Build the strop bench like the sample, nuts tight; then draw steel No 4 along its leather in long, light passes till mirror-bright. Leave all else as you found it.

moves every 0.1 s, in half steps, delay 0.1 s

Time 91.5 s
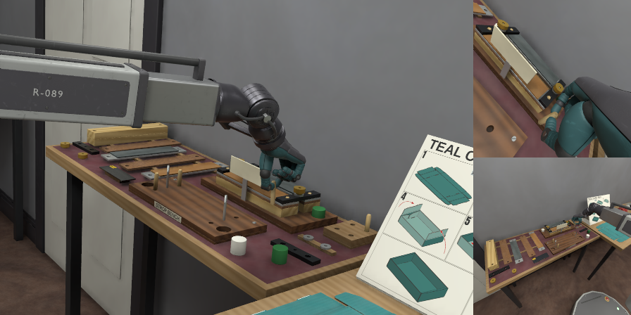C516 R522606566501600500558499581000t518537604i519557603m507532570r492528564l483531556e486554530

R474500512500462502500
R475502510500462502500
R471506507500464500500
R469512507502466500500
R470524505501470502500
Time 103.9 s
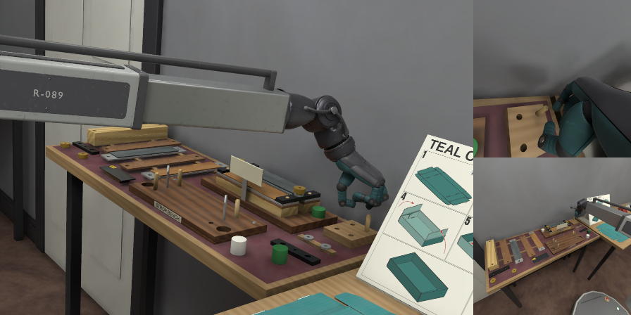C516 R571612560500600501599500484006t518530604i518566605m506536587r492531579l482532570e522559550

hold
R502500499
hold
hold
R505508505
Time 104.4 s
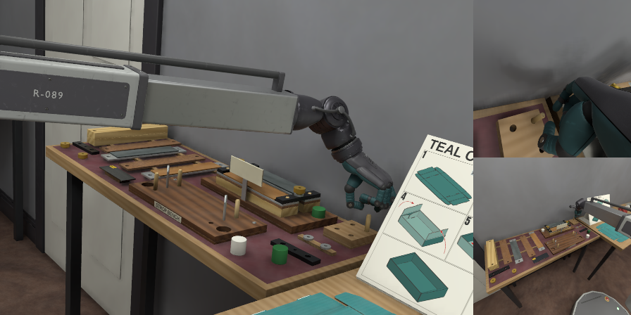C516 R573612559500600500598500479006t518530604i518566605m506536587r492531579l482532570e523559551

R510518511
R508526508
R505528503
R502526500
R500520498
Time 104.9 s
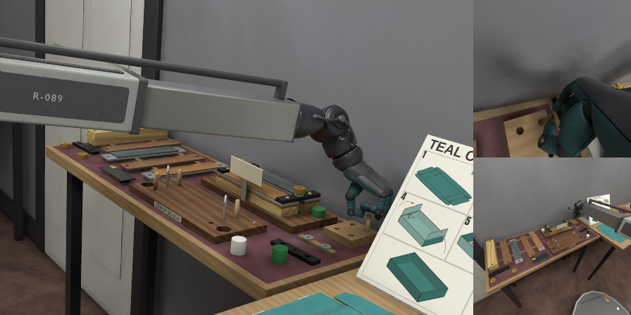C516 R575619561500600500598500479006t518530604i518566605m506536587r492531579l482532570e525565553

hold
hold
Rt500502500i500499500
Rt500505500i500496500
hold
Ri500495499
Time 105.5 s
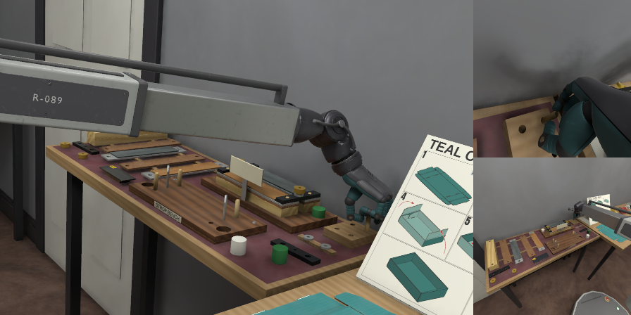C516 R575620561500600500598500479002t518533604i518563605m506536587r492531579l482532570e525566552

Ri501495499
Rt500501500i501495499
Rt500502500i501495499
Rt500501500i500499500
Rt500502498i500498498m500500499r500500498l500500499
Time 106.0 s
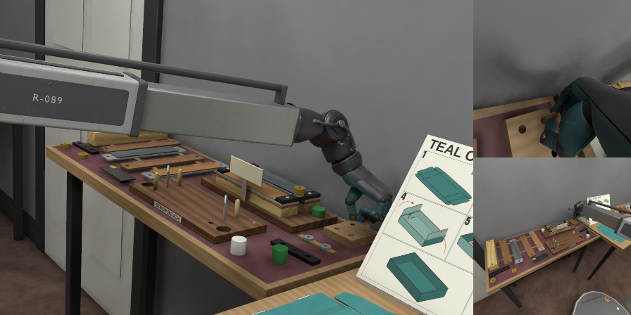C516 R575620561500600500598500479000t517536604i519558604m506536587r492531579l482532570e525566552

Rt501504497i501496497m500498496r500499496l501499497
Rt501506496i501494496l502499496
Rm500498496r500499496l502499496
Rt500506497i501493496m500498496r500499496l502499496
Rt500507497m500498496r500499496l501499496
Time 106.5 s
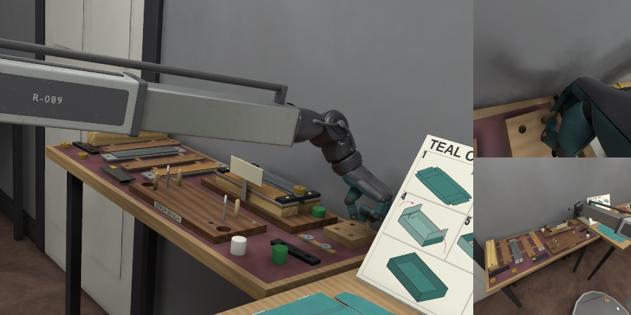C516 R575620561500600500598500479000t518537603i519557603m506534582r492530574l483531566e525566552

Ri501492496m500499496r500499496l501499496
R500498500m500499496r500499496l501500496
R500486500t501507496m500499496r500499496
R498472500m500499496r500499496l500500498
R482464497m500499496r500499496l500500498
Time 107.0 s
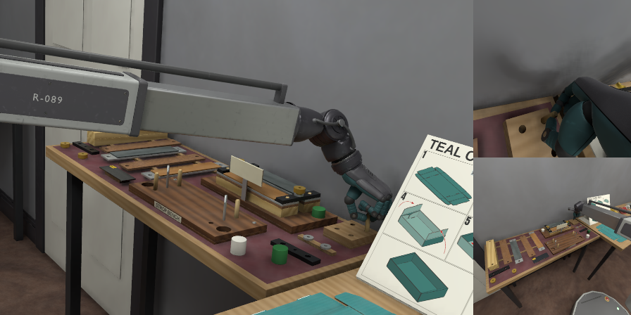C516 R574618561500600500598500479000t518537604i519557603m506532576r492529569l484530560e524563553

R458466495
R430476492m500500497r500500496l500501499
R408490489
R395498490
R393498491500500500500m500501498r500501498
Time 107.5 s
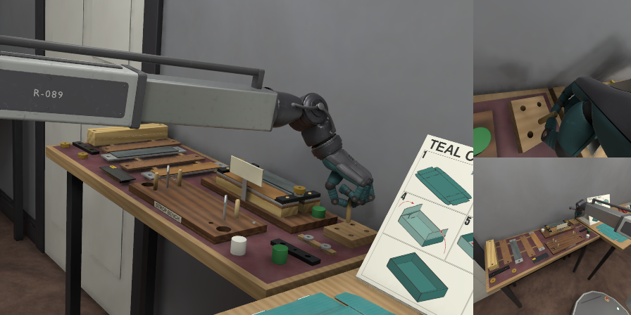C516 R557612560500600500598500479000t518537604i519557603m507532572r492528565l483531557e505559550

R391498489
R391498489
R391500489
R391500491
R393500491
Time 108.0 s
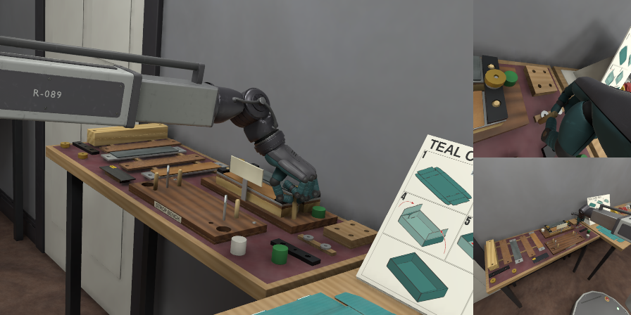C516 R528611557501600500598499479000t518537604i519557603m507533570r492529565l483531557e476558545

R393500491
R395498490
R399500491
R415504493
R434510493
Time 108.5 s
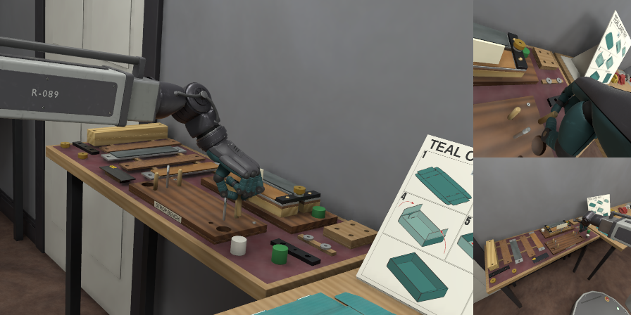C516 R500611555501600500598499479000t518537604i519557603m507533570r492529565l483531557e450557541

R460520496
R484526498
R498518500
hold
hold
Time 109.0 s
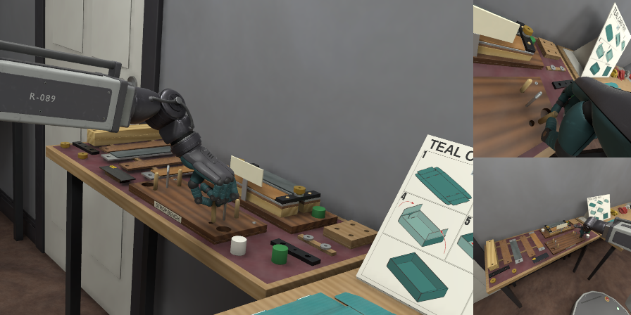C516 R492615554501600500598499479000t518537604i519557603m507533570r492529565l483531557e445560540

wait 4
R502500499
hold
hold
R502500500501500502500
R501502504503500503500
R500502508505500505500
R499500510505500505500
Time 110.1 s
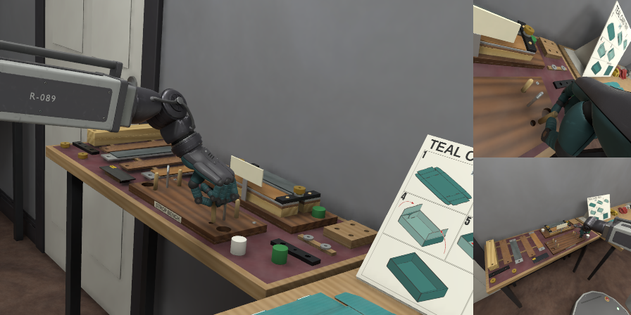C516 R492615555499600501598501479000t518537604i519557603m507533570r492529565l483531557e446560540

R500502508503500505500
R499506504503500503500
R500508502
hold
R502502499
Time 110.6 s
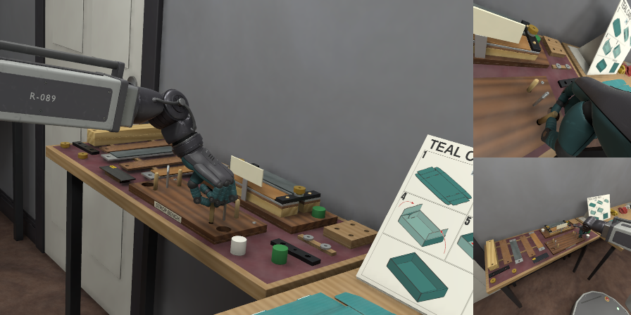C516 R491616557496600504598505479000t518537604i519557603m507533570r492529565l483531557e447561541

R502502499
R502504499
R502504499
hold
R502502499
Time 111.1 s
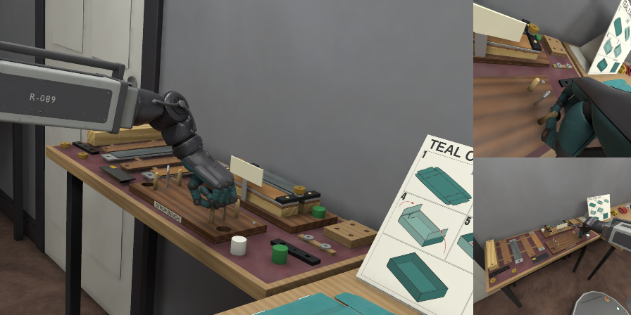C516 R491617557496600504598505479000t518537604i519557603m507533570r492529565l483531557e447561541

R502504499
hold
R502500499
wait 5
Rt501508494i502492495r499500498
R504502499t501509494i502491495
R506504500
R500506500i501490494l501500500
